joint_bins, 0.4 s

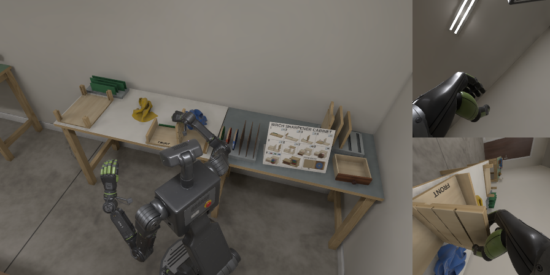R joints 39 43 -12 102 -150 77 146, 589 -408 197, 39 -58 -72, 83 56 0, 38, tips 15 20 124, 24 74 126, 6 73 125, -10 40 64, -22 40 59. L joints 2 12 12 130 -43 33 94, 398 172 375, 68 -69 25, 19 -17 -97, 28, tips 15 -25 124, 22 -69 125, 4 -69 125, -13 -69 122, -28 -71 110. Torso joints 460. Base. Camera -598 475 1528, 51 -48 -71, -68 -73 1

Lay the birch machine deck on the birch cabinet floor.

128 128 128 127 129 128 127 102 128 128 128 128 128 128 128 128 128 128 128 129 129 128 128 128 128 128 128 128 128 128 75 128 128 128 128 128 128 128 128 128 128 128 128 128 128 128 128 128 128 128
